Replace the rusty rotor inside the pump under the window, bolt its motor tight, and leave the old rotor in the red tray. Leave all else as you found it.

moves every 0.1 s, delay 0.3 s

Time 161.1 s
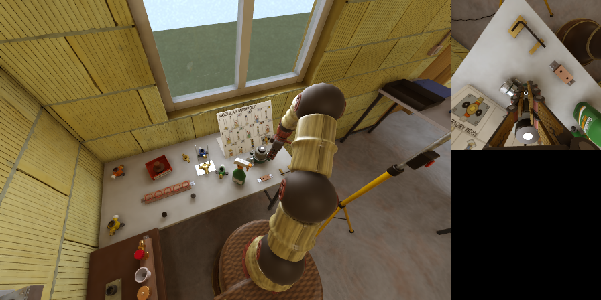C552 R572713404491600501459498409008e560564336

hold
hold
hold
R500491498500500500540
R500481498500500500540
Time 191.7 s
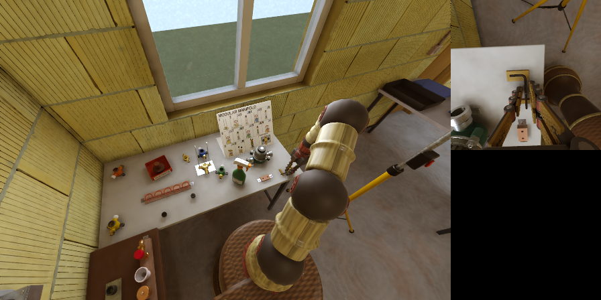C552 R600729386485599494536500407016e580575336

hold
hold
hold
hold
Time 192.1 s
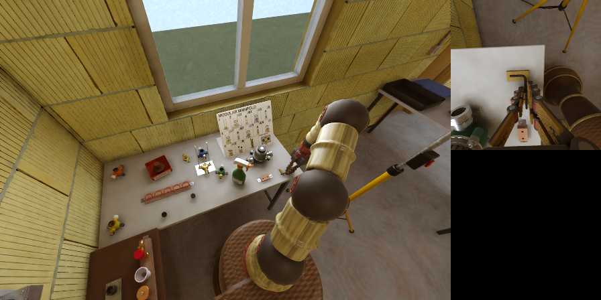C552 R601729386485599495535500407005e580575335

hold
hold
hold
hold
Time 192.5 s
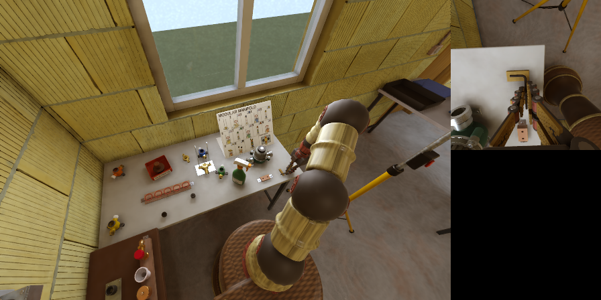C552 R601729386485599495536500407005e580575335

R499490499
R499481498500500499500
R500470497500499497500
R500467493500498493500
R501470488502496486500
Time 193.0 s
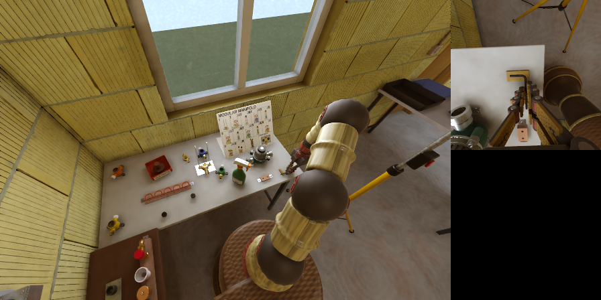C552 R600728386485599495535500407004e580574335

R501479482503494479500
R499485481505493477500
R498488484505492477500
R496490486506493478500
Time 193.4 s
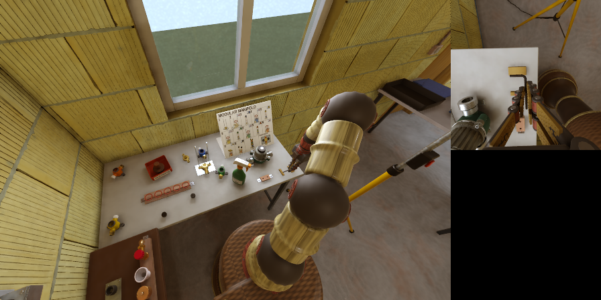C552 R601717383495600496538498408004e573564329

R494491487507493479500
R491491488508493480500
R489491488509492481500
R486492489510492480500
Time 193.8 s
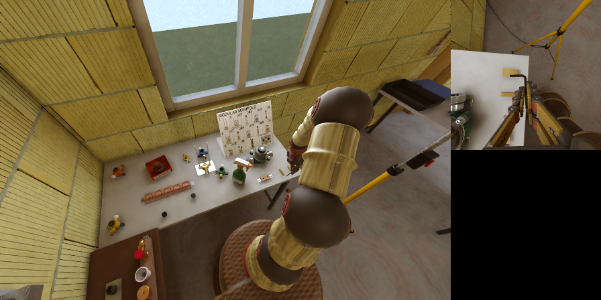C552 R601712377526596504546491412004e562557321

R483493491512491480500e474516472
R479494494514490480500
R475496497515489482500e479519484
R473497498517489483500
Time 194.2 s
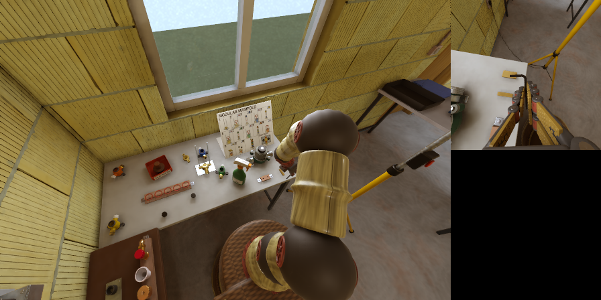C551 R597709373550584519552488416004e549562305

R470499499517489484500e482524505
R469499502518489485500e481525521
R467501504519488487500e479527534
R466503505519488488500
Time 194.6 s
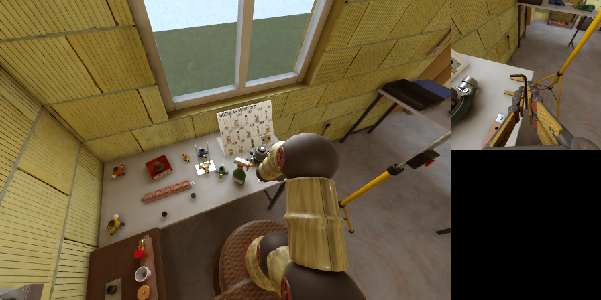C551 R588707372566562542561489421004e541569297

R467504505519489489500e473543537
R469507505518490490500
R478511504513493493500e477543536
R490513501507497496500e486531528
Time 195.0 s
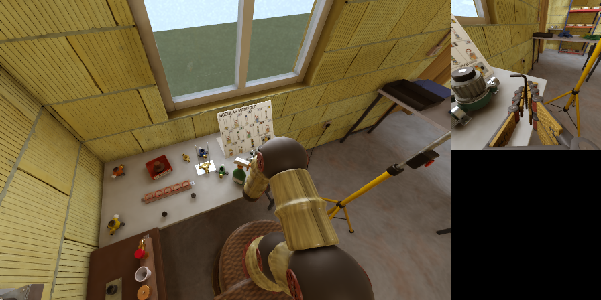C551 R575708373566535566571496430004e532581306

R499511499e493517521
R502507498e497509512
Re499503507
hold
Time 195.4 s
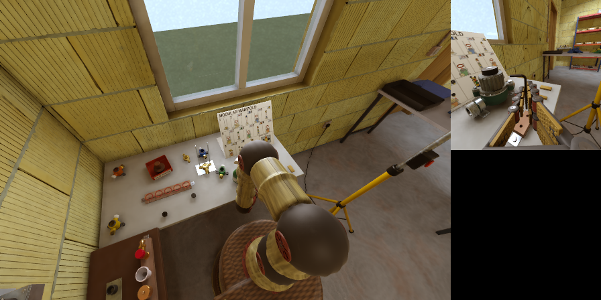C551 R566712375562515577578500437004e524598321

hold
hold
hold
R501499500
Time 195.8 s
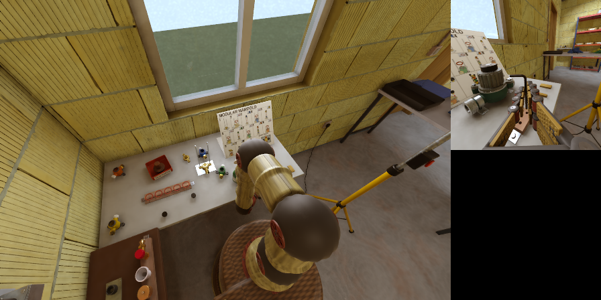C551 R566714375562515577578500437004e523599322

hold
R502499500
hold
R501499499
R500499499
R500500499500499500500
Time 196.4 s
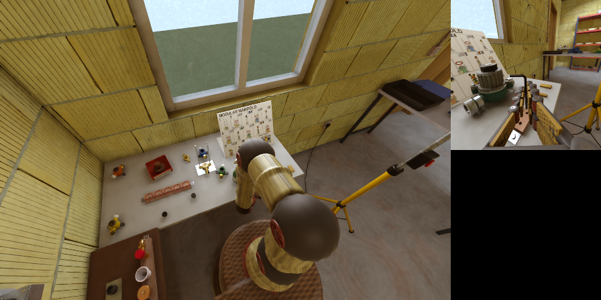C551 R566714375562515577578500437004e523599322

R500502499500498500500e500505505
R500505498500498500500e500507509
R500506498500498500500e499507512
R500505499500498500500
R501503499
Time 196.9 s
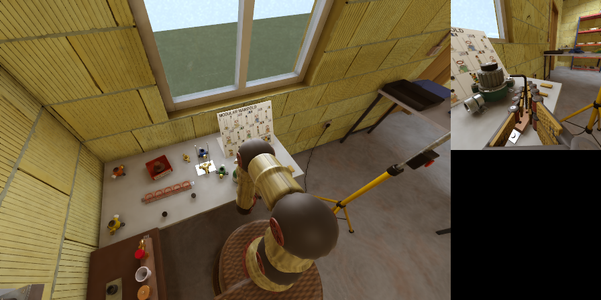C551 R566715375561515578579500438004e524599323

R502502499
R502501500
R501501500
R500502500
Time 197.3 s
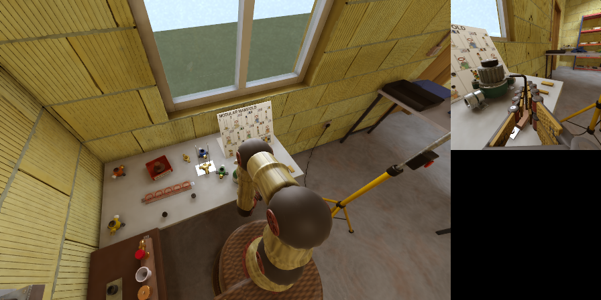C551 R566718375559515579580500440004e524603326

R500502499
hold
hold
hold
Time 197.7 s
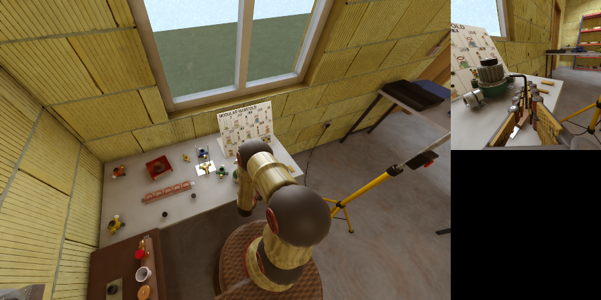C551 R566719375560515579580500440004e524604327

R501500499
R500502499
R500504499
R500504499
hold
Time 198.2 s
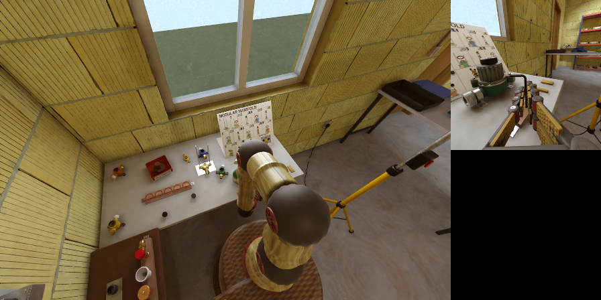C551 R566720375560515579580500440004e524605327

hold
R501500499499500500538
hold
hold
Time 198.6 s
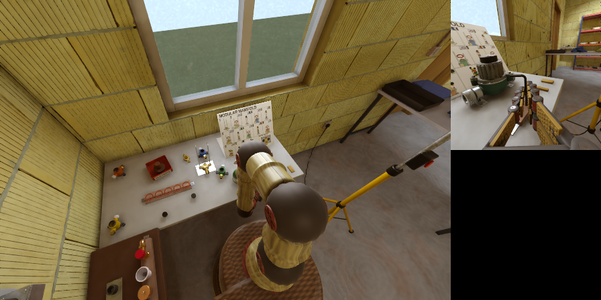C551 R566721375560515579580500440004e524606328

R501500499
hold
hold
hold
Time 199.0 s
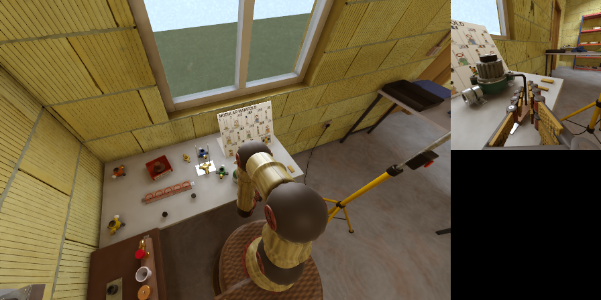C551 R566721375560516579580499440017e524606327

hold
hold
hold
hold
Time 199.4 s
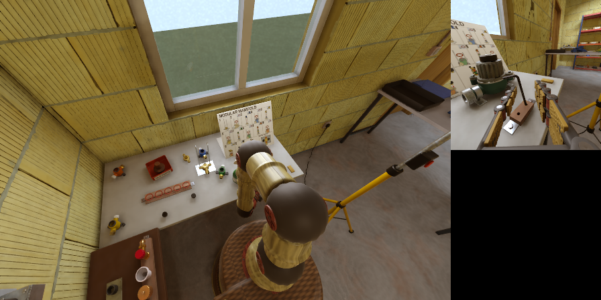C551 R566721375560516579580499440044e524606327

hold
R496497493
R491496486500500501500
R485493478500500502500
R484489476499501504500
R491480480496503512500
R501470485494505521500
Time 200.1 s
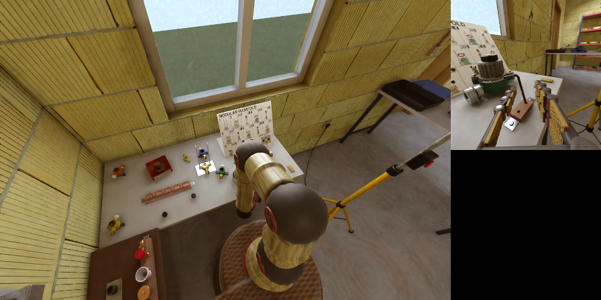C552 R564721372560516579580499440044e521606326

R508464489492507526500
R512463490491509527500
R511464493491512528500
R510466495490514528500
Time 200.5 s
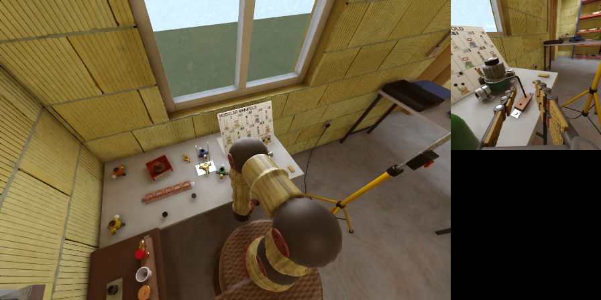C551 R561714365559529576577509437044e519589318

R507473500491517529500
R504483507491521530500
R501493514492525529500
R499500520492527526500
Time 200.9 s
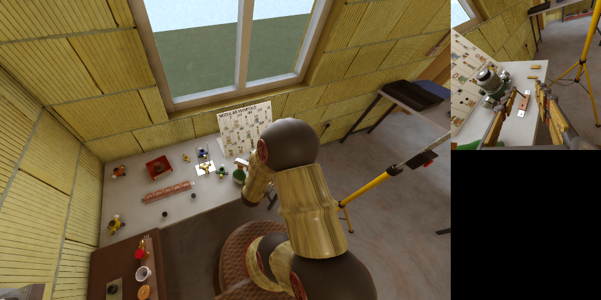C551 R564700362552559562559527424044e532557299

R498504521493526523500
R498504518494522518500
R499503513495519514500
R499502510495518512500
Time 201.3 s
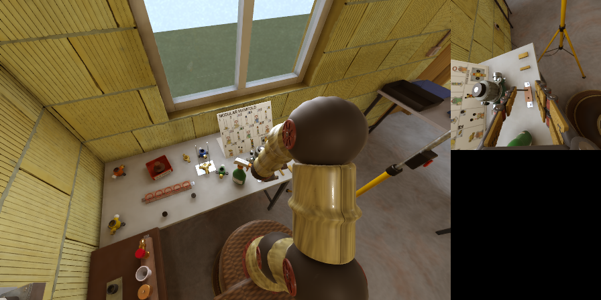C551 R564697366540583538519533408044e538544298

R498502511495518511500
R498503512494519510500
R498504512493519509500
R498503512492519509500
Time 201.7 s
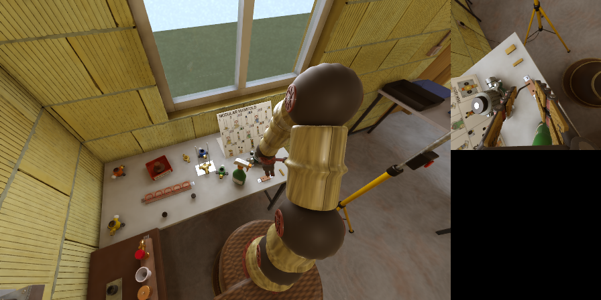C551 R563699372529593521484526405044e541540311

R498503511492519508500
R497503512492520508500
R497503510493518506500
R498500506496510504500
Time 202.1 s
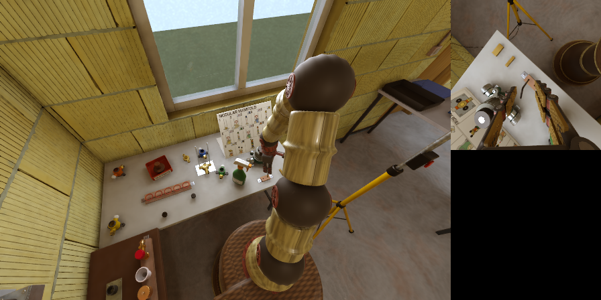C552 R563701377520598505457513411044e544542321

hold
R499498497500500500500
hold
hold
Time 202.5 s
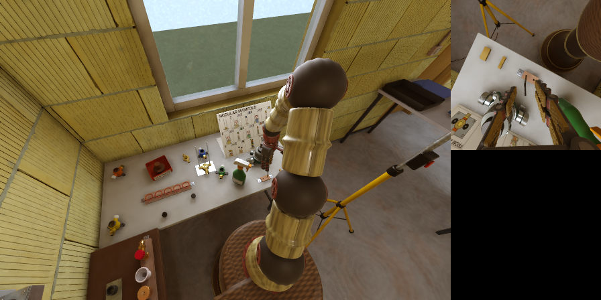C552 R562703381511599491437500422044e547546328

hold
hold
R499498499
hold
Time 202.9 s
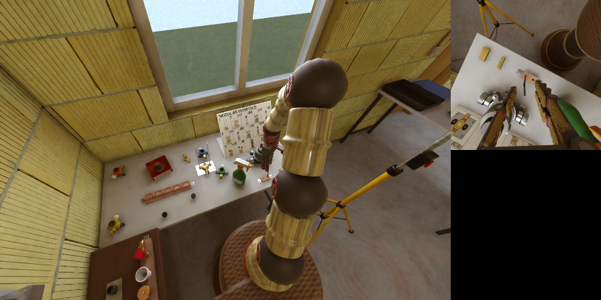C552 R562702381511599491437500422044e547546328

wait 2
R500506500497501500474
R500514502494501499500
R501519502494500499500
R501518500497500499500
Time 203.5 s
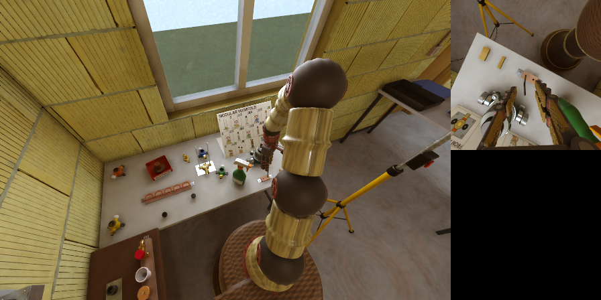C552 R562702381511599491437500422044e547546328

R502516497
R501512495
R501507497
hold
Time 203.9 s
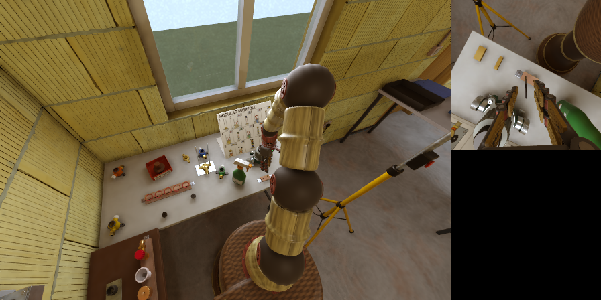C552 R562710381512598484436495423031e548554336

hold
hold
hold
hold
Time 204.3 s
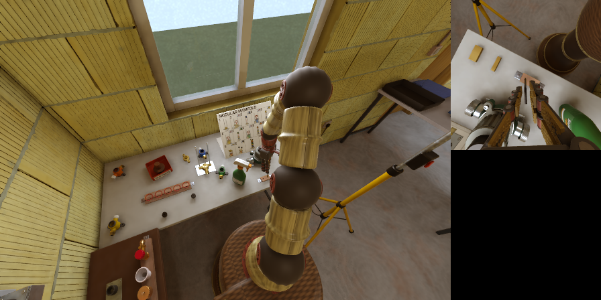C552 R563714381512598484436495423018e548555338

R499498498
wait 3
R499498499500500500482
hold
hold
R500498499
hold
hold
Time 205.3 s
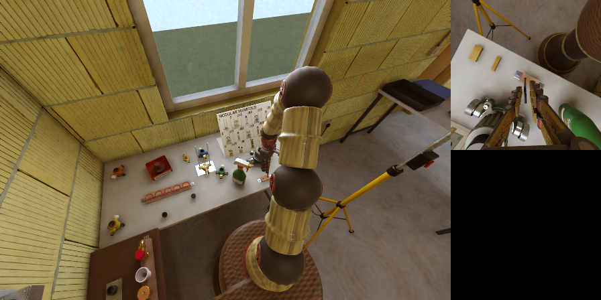C552 R562713381512598484437495423018e548555338

hold
hold
hold
hold
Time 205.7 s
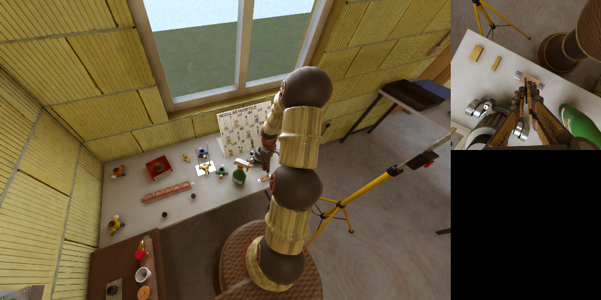C552 R562713381512598484437495423005e548555338

hold
hold
hold
hold
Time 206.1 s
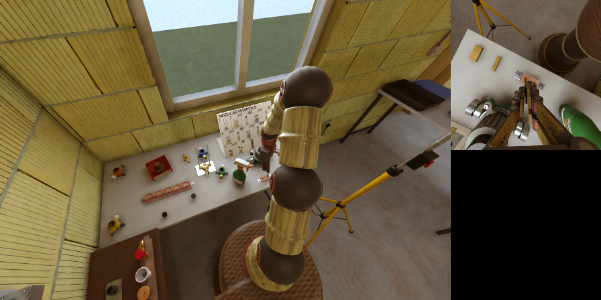C552 R562713381512598485437496423004e548555338

R499492499
R498485500
R498475500
R499469499
R500459500
